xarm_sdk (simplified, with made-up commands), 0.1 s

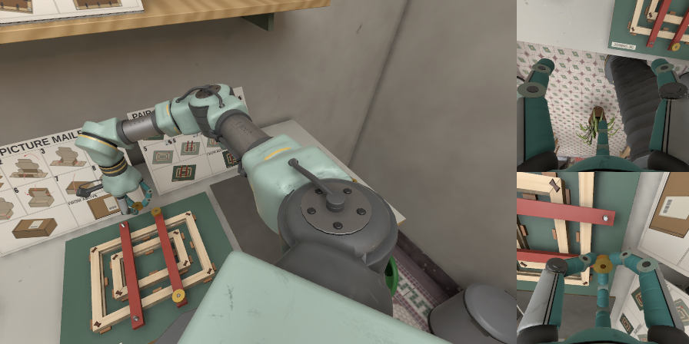R 568 -327 115, -1 0 -100, 48 -88 -1, 22, tips 0 -18 146, 17 10 146, -17 10 146. L 444 85 345, 0 0 -100, 0 -100 0, 142, tips 0 82 147, 71 -41 147, -71 -41 147. Base. Head -65 44. Camera 62 -76 685, 29 -65 -70, -91 -42 0
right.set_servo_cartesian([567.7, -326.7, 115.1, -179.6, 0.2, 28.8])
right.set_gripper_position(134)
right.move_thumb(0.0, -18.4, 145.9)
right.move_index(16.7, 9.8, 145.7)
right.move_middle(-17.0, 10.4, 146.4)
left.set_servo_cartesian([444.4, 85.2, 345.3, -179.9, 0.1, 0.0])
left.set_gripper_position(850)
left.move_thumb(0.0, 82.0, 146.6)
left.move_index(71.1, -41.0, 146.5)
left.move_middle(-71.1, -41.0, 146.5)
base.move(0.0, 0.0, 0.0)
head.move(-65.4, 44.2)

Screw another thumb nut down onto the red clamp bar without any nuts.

right.set_servo_cartesian([597.0, -284.8, 106.1, -179.9, 0.0, 44.4])
right.set_gripper_position(46)
right.move_thumb(0.0, -3.3, 138.5)
right.move_index(-1.3, -0.2, 135.6)
right.move_middle(4.1, -3.4, 133.4)
left.set_servo_cartesian([443.9, 85.1, 345.4, -180.0, 0.2, 0.0])
base.move(0.1, -0.1, 0.0)
